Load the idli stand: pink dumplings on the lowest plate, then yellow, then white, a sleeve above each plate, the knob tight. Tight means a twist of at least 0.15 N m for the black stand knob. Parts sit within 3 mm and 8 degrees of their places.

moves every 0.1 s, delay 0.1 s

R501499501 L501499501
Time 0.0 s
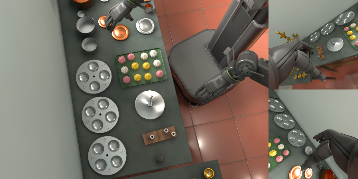C574 R485782396500600500413500451081t513490603i518589604m503590605r489590602l476588586e505726483 L568783328500600500587500549081t513510603i518411604m503410605r489410602l476412586e659740309

Lm500501500
Li498500500m500516499r500509501l500502501
Li497500500m500537488r500536496l502520506
Li496500500m501546468r502553473l505545497
Li497500500m502534464r502543457l506551473
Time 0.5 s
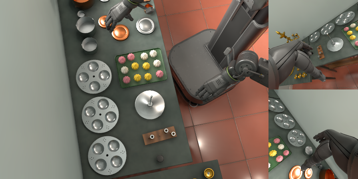C574 R485782396500600500413500451081t513490603i518589604m503590605r489590602l476588586e505726483 L568783328500600500587500549068t513510603i515411604m504449591r489448595l479436591e659740309

Lm501514474r502519463l503531461
Lr501503482l501509472
Lm500501494l500499487
Lr500499496l501499495
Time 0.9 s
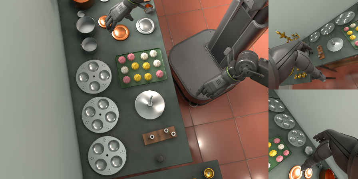C574 R485782396500600500413500451081t513490603i518589604m503590605r489590602l476588586e505726483 L568783328500600500587500549061t513511603i513411604m505463565r492467559l482468553e659740309

Rm500499500
Ri498500500m500484499r500491501l500498501
Ri496500500m500463488r500464495l502480506
Ri496500500m501454468r502447472l505455497
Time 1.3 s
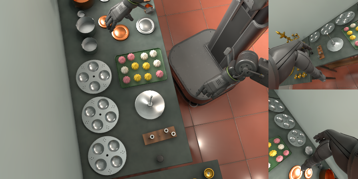C574 R485782396500600500413500451077t513490603i516589604m503570603r489575603l477581589e505726483 L568783328500600500587500549061t513511603i513411604m505464563r492466556l482467550e659740309

Rm502466464r502458456l506449473
Rm501486474r502482464l503470461
Rm501496489l502491469
Rm500499494l500500489
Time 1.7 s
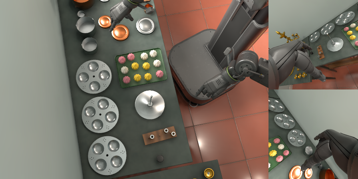C574 R485782396500600500413500451060t513489603i513588604m505537566r491533560l482533554e505726483 L568783328500600500587500549061t513511603i513411604m505464563r492466556l482467550e659740309

Rr500500496l500500496
R505496503r500500498l500500498
R511489507499500500500r500500498
R522478513496500498500
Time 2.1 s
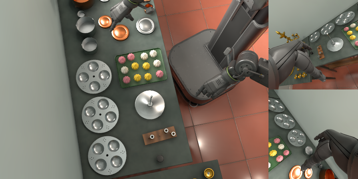C574 R486781396500600500413500451060t513489603i513588604m505536563r492533557l482532550e505725483 L568783328500600500587500549061t513511603i513411604m505464563r492466556l482467550e659740309

R532467519493500496500
R540459523490500494500
R544456525488500493500
R545455526487500493500e514485539
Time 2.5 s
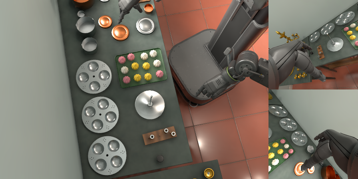C574 R498770402505599490413500452060t513489603i513588604m505536563r492533556l482532550e507722494 L568783328500600500587500549061t513511603i513411604m505464563r492466556l482467550e659740309

R545454526487500492500
R541459523490500494500
R535466519e512481522
R525477513497499497500e508484515
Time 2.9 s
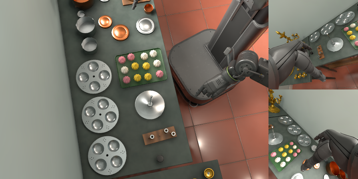C574 R510758408511597479412499452060t513489603i513588604m505536563r492533556l482532550e511719503 L568783329500600500587500549061t513511603i513411604m505464563r492466556l482467550e659741309

R514487507e505487507
Re502495503
hold
R501499501500500500500
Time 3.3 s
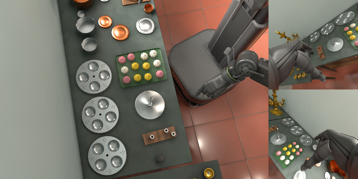C574 R514753410513597477413500451060t513489603i513588604m505536563r492533556l482532550e513715506 L568783328500600500587500549061t513511603i513411604m505464563r492466556l482467550e659740309

hold
hold
L500499502
L497498505502500502500
L492497509504499503500e493505498
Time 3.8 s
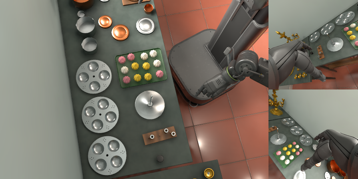C574 R514753410513597477413500451060t513489603i513588604m505536563r492533556l482532550e513715506 L568783329500600501587500549061t513511603i513411604m505464563r492466556l482467550e658741309

L486495513507499505500e489508498
L481492519510499506500e483510497
L475489525512499507500e477511495
L471485530514500508500e470510495
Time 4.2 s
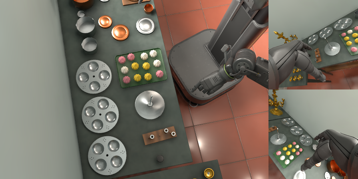C574 R514753410513597478413500451060t513489603i513588604m505536563r492533556l482532550e513715506 L562781334494599510587500550061t513511603i513411604m505464563r492466556l482467550e654744308

L467481536515501509500e466507493
L465477541515502508500e459504492
L465474546515504507500e453496492
L466471549514505506500e449489492
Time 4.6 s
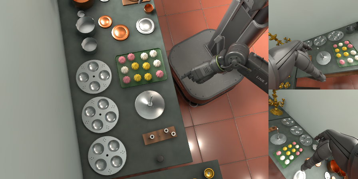C574 R514753410513597478413500451060t513489603i513588604m505536563r492533556l482532550e513715506 L551774347486595526588500548061t513511603i513411604m505464563r492466556l482467550e641745306

L469469551512506505500e447480493
L473469550509506503500e445470495
L477471547505506501500e446460497
L482473542502505499500e450451500
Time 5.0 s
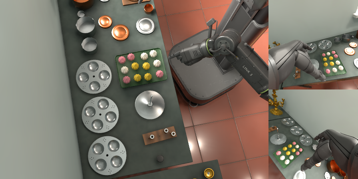C574 R514753410513597478413500451060t513489603i513588604m505536563r492533556l482532550e513715506 L541765363484591538591498542061t513511603i513411604m505464563r492466556l482467550e623738304

Re500499500 L486476535499503498500e455445504
L490479528496501498500e462440508
L493482520494499497500e469439511
L495485511493497497500e477440514
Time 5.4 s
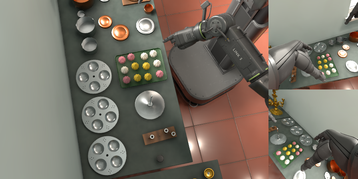C574 R514753410513597478413500451060t513489603i513588604m505536563r492533556l482532550e513715506 L537758373487592536591497540061t513511603i513411604m505464563r492466556l482467550e610719306

L496487505492496498500e484445514
L498489499492495498500e490450515
L498490496492495499500e494457514
L499491495494495499500e496466513
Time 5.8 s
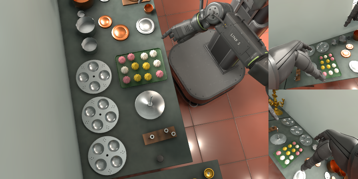C574 R514753410513597477413500451060t513489603i513588604m505536563r492533556l482532550e513714506 L536755374488595527589498545061t513511603i513411604m505464563r492466556l482467550e606703311

L500493496495496500500e498476510
L500496497497497500500e499485506
L501498498
hold
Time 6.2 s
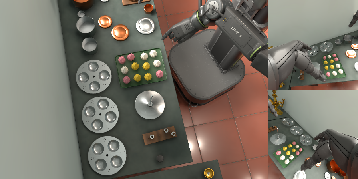C574 R514753410513597477413500451060t513489603i513588604m505536563r492533556l482532550e513714506 L535753373487597523588500548061t513511603i513411604m505464563r492466556l482467550e605696313

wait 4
L502499501
hold
hold
hold
L502499500 B501501499
B503507496
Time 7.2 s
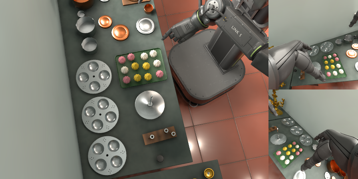C574 R514753410513597477413500451060t513489603i513588604m505536563r492533556l482532550e513714506 L535753373488597523587500548061t513511603i513411604m505464563r492466556l482467550e605696313

B506517492
B510527487
B514535482
B518543478
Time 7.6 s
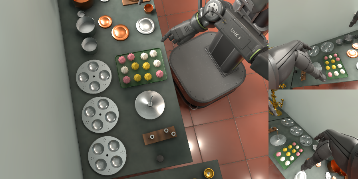C574 R515753406512597477411500454060t513489603i513588604m505536563r492533556l482532550e517714499 L535753367488597523589500546061t513511603i513411604m505464563r492466556l482467550e603696302

B521550474
B523556471
B524560469
R502499500 B525562468
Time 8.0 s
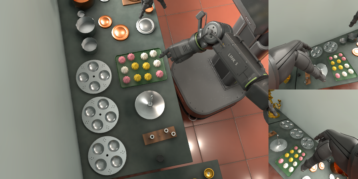C574 R515753390510597476408500461060t513489603i513588604m505536563r492533556l482532550e526714483 L532753350490597524592500539061t513511603i513411604m505464563r492466556l482467550e594696280

B526562468
B526562468
B525560469
B524557470
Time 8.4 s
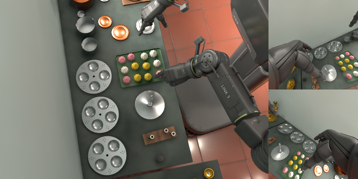C574 R514753371508597475405500470060t513489603i513588604m505536563r492533556l482532550e534714463 L527753329492597525596500529061t513511603i513411604m505464563r492466556l482467550e582696254

B521552473
B518545477
L502499503 B515537481
B512529485
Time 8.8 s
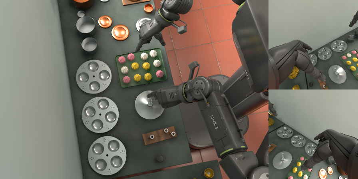C574 R512753357506597475403500477060t513489603i513588604m505536563r492533556l482532550e538714451 L522753315494596526597500523061t513511603i513411604m505464563r492466556l482467550e574696239

B508520489
B504510495
hold
hold
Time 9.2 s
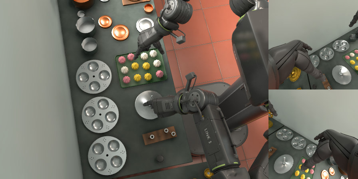C574 R511753351505597475402500480060t513489603i513588604m505536563r492533556l482532550e540714444 L519753308495597526598500519061t513511603i513411604m505464563r492466556l482467550e568696231

hold
hold
hold
hold
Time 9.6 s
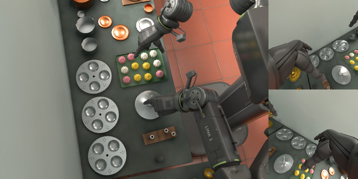C574 R511753352505597474402500480060t513489603i513588604m505536563r492533556l482532550e540714444 L520753310495597525598500519061t513511603i513411604m505464563r492466556l482467550e568696231

hold
hold
hold
R501501500 L501501500
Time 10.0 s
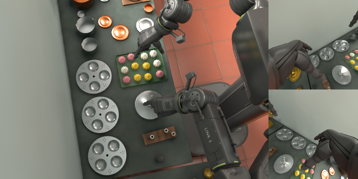C574 R511753352505597475402500480060t513489603i513588604m505536563r492533556l482532550e540714443 L520753309495597525598500519061t513511603i513411604m505464563r492466556l482467550e568696231

R501505500e499506499 L501506500e500507500
R501512499e499513499 L501512499e500513500
R501519499e500520500 L501519500e500520500
R501526500e499526500 L501525500e499526500
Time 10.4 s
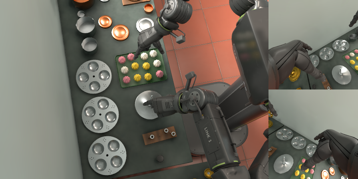C574 R511755352505597475402500480060t513489603i513588604m505536563r492533556l482532550e539718443 L520756309495597525598500519061t513511603i513411604m505464563r492466556l482467550e568699231

R501532500e499530500 L501532500e498531500
R502533500e499531500 L502533500e498532500
R502531500e499530500 L502531500e499531500
R501530500e499530500 L502530500e499530500
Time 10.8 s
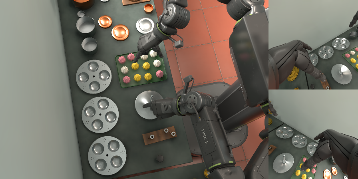C574 R511766352505597475402500480060t513489603i513588604m505536563r492533556l482532550e539727443 L520765309495597525598500519061t513511603i513411604m505464563r492466556l482467550e568709231

R501527500e500529500 L501528500e500529500
R501527500e499529499 L501528500e500529500
R501529500e499530499 L501529500e500530500
R501529500e499530499 L501529500e500530500
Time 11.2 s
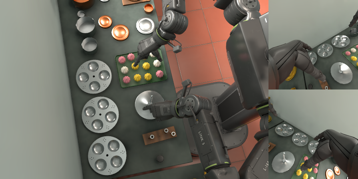C574 R511775352505597475402500480060t513489603i513588604m505536563r492533556l482532550e539737443 L520775309495597525598500519061t513511603i513411604m505464563r492466556l482467550e568718231

R502529500e499530499 L501529499e500530500
R502528500e499529499 L501528499e500529500
R502527500e499528499 L501526499e500528500
R501527500e499527499 L502527500e499528500
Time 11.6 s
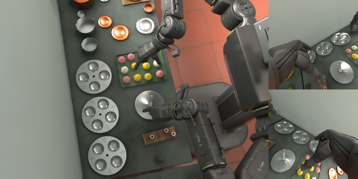C574 R511784352505597475402500480060t513489603i513588604m505536563r492533556l482532550e539746444 L520784309495597525598500519061t513511603i513411604m505464563r492466556l482467550e568728231

R501525500e499526499 L501525500e500526500
R501525500e500526499 L501525500e500526500
R501525500e500526499 L501525500e500527500
R501524499e500526499 L501524500e501526500
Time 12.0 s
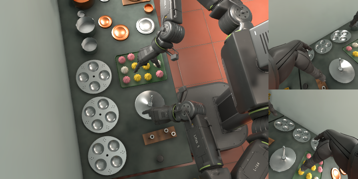C574 R511793352505597475402500480060t513489603i513588604m505536563r492533556l482532550e539754444 L520793309495597525598500519061t513511603i513411604m505464563r492466556l482467550e568736231

R501519499e500523499 L501519500e502524500
R501512499e499516498 L501513500
hold
L502502500
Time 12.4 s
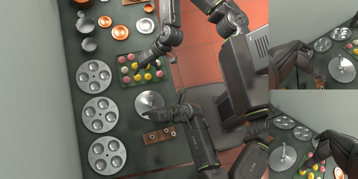C574 R511799352505597475402500480060t513489603i513588604m505536563r492533556l482532550e539760443 L519799309495597525598500519061t513511603i513411604m505464563r492466556l482467550e568742231

hold
hold
hold
R494496499t500503501i499498501 L492497498t500497501i500502501
R484494496500499500500t500504501i499495501m500500499r500501499 L482496496500499500500t500495502i500505502m500500499
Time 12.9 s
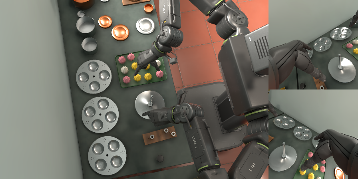C574 R511799352505597475402500480060t513489603i513588604m505536563r492533556l482532550e539760443 L520799309495597525598500519061t513511603i513411604m505464563r492466556l482467550e568742231

R469503492499498500500t500513503i500486503m500500498r500500498l500501498 L467508492501497500500t500482504i500518504m500500498r500500498l500500498
R455517488499496500500t500503501i500498501m501500500r500500499l500501500 L454524489501495501500t500495501i500505501m501500500r500500499l500501500
R446530487499495500500t500498500i500505499m500500501 L446538487502494501500t500504499i500496499m500500501e479523509
R443538486499495500500t500495499m500500501r500500501 L443546487502493501500m500500501r500500501l500500501e476527512
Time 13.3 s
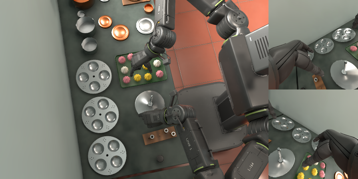C574 R501801349507596474403501477049t513497605i513581606m505536562r492533555l482533550e535763440 L509802307494596526597500523045t513500606i513422607m505464562r492466555l482467550e564747233

R443541486498494500500e481517478 L444548487502493501500
R444542487498494501500 L445549487501493502500
R444543487498494501500 L445551487501493502500
R444544487499494501500 L445552487501492502500
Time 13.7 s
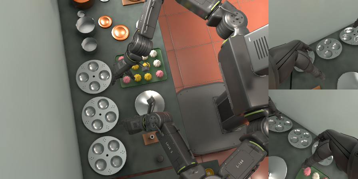C574 R482814344509596473404501471055t513493604i513586605m505536563r492533556l482533550e529768432 L490818303492596528595499530056t513507604i513415605m505464563r492466556l482467550e556756238

R444545487498495501500 L447554487502492502500e475537525
R445545487498495501500 L451555488501493502500
R448547487498495501500 L462551491501495501500
R452548488499495501500 L474543494
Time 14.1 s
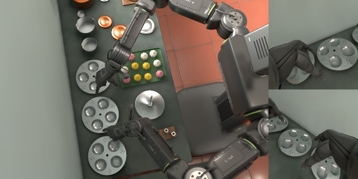C574 R464828340512595472406501465055t513493604i513586605m505536563r492533556l482533550e523776421 L473835299490595528593499537056t513508604i513415605m505464563r492466556l482467550e549767245

R463546491e488526459 L487529496500498501500
R476539494499498501500
R488526497
hold
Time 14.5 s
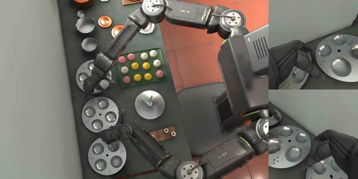C574 R452842337513595472408501461055t513493604i513586605m505536563r492533556l482533550e520783410 L468844298489595528592499539056t513508604i513415605m505464563r492466556l482467550e547773248

R499505499 L501500501
hold
hold
hold
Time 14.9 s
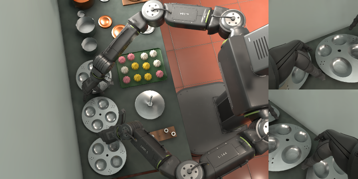C574 R451844337513595472408500461055t513493604i513586605m505536563r492533556l482533550e520784409 L468844298488595528592500539056t513508604i513415605m505464563r492466556l482467550e547773248

R501506499t500496499i500503499 L501506500t500503499i500496499
R502513499 L501513501
R502518498t500497499 L501519501
R502519498 L500520501
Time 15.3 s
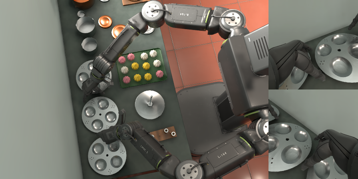C574 R451847337512595472408500461060t513490603i513588604m505536563r492533556l482533550e520786408 L468847298488595528592500539059t513510603i513413604m505464563r492466556l482467550e547775249

R502514496 L499515503e497509508
R504508495 L499508505e496504509
R504502493 L498502507
R505500493 L499500508
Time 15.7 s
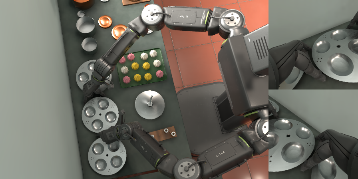C574 R451851336512595472408500461061t513489603i512589604m505536563r492533556l482533550e520788407 L467851299488595528592500539060t513511603i513412604m505464563r492466556l482467550e546777251

L499501506
hold
Li501499500
R502500498t502508502 Lt501495502i501503501
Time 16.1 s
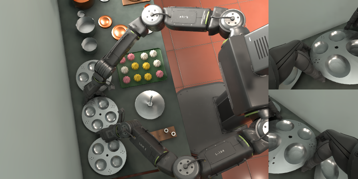C574 R452851334512595472408500461062t511489603i511589603m505536563r492533556l482533550e520788406 L466851300488595528592500540061t511511603i512411604m505464563r492466556l482467550e545777252

Rt502510502 Li501505502
R502500498 Lt502499501i501504502
R502500498500500501500t502509501 Lt502500500i501506502
Rt502509501
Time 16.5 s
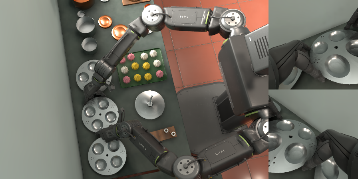C574 R452851334512595472408500461059t511492603i511590603m505536563r492533556l482533550e520788406 L466851300488595528592500540061t511511603i511412604m505464563r492466556l482467550e545777252

hold
Rt502508501 Li502505501
Rt502508501
L501501502501501500500i502506501
Li502506501
Li502505501
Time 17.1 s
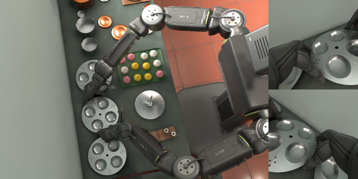C574 R452851335512595472408500461057t511494604i511591603m505536563r492533556l482533550e520787406 L466851300487595528592500540061t511512602i511414605m505464563r492466556l482467550e545778252

Rt502506501 Li502505501
Rt502504501i501496502 Li502505501
Rt502506502i501493503m500500498r500501498l501500498 Li502505501
Rm500500497r500500498 Li502505501
Rr500500497 Lt501492503i502503502m500500499r500500499
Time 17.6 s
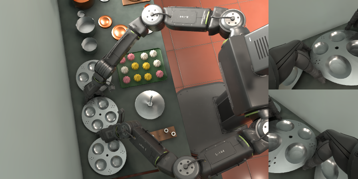C574 R452851334512595472408500461057t510493604i511588604m505537561r492534554l482533549e520787406 L466851300487595529592500540061t511513602i511415605m505464563r492466556l482467550e545778252

Rm500500497l500500498 L502500503t502491503i502504502m500500498r500500498l500500498
R502497498 L502496503m500500497r500500497
R502491498 L502491502m500500497l500500498
R504481499500500500500r500501499l500500499 L503481503500501500500r500500498l500500498
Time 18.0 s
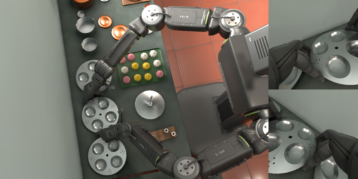C574 R452851334512595472408500461056t509493604i511587604m505537558r492534552l482533547e520787406 L466851300488595529592500539057t510509603i510415605m505464560r492466553l482467548e546777252

R508470499500501500500 L505470503500502500500
R514458501500502500500 L510458504500503500500
R520450502500503500500e502471522 L515450504500504500500m500500499r500499499l500499499e506467488
R527445504500504500500 L520445506500505500500
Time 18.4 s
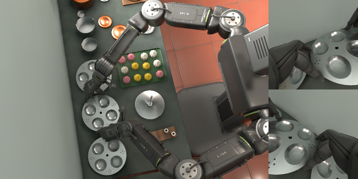C574 R455840335511595472407500463056t508494604i510587604m505536558r492534551l482533546e520781412 L468840301488595529593500538057t510509604i510416605m505464558r492466552l482467547e547770248

R533445505500505500500 L526444507500505500500
R539446506499505500500 L531446508500505500500
R543448507499505500500 L536448509500506500500
R547451508500504500500 L540452509500506500500e518470484
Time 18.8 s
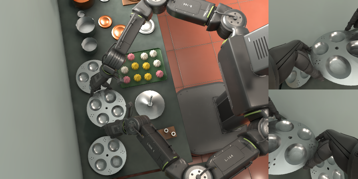C574 R465823337509595471405500469055t508494604i510587604m505536558r492534551l482533546e524772422 L477823303489595529594501533057t509509603i510416605m505464558r492466551l482466546e552760242

R550454508500504500500 L543455510500506499500e520471483
R554458509500504500500 L546458511500506499500e520473485
R556462510500505499500 L549462512501506499500e521477485
R559467510500505499500 L552467512500506500500e521479486
